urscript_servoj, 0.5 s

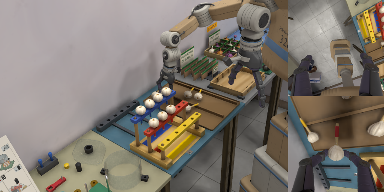R joints 55 58 -73 74 -64 -23 -4, 402 -507 82, 15 -14 -98, -21 96 -17, 34, tips 0 -26 146, 0 24 146. L joints 133 0 -116 80 -73 46 -102, 399 92 430, 0 0 -100, 0 -100 0, 126, tips 0 75 146, 0 -74 147. Torso joints 632. Base. Camera 989 771 994, -29 -79 -54, -91 40 -8
servoj([0.9534, 1.0190, -1.2711, 1.2978, -1.1147, -0.3968, -0.0722]) # right
rq_move(186) # right
set_thumb([0.000, -0.026, 0.146]) # right
set_index([0.000, 0.024, 0.146]) # right
servoj([2.3227, -0.0008, -2.0237, 1.4040, -1.2700, 0.8088, -1.7878]) # left
rq_move(0) # left
set_thumb([0.000, 0.075, 0.146]) # left
set_index([0.000, -0.074, 0.147]) # left
set_torso([0.632])
set_base([0.000, 0.000, 0.0000])

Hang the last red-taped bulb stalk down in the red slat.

servoj([0.7703, 1.5233, -1.2277, 1.9811, -0.5113, -0.3745, -0.0213]) # right
rq_move(216) # right
set_thumb([0.000, -0.014, 0.143]) # right
set_index([0.000, 0.009, 0.141]) # right
servoj([2.3215, -0.0012, -2.0279, 1.3993, -1.2695, 0.8100, -1.7930]) # left
set_base([0.000, 0.000, -0.0002])
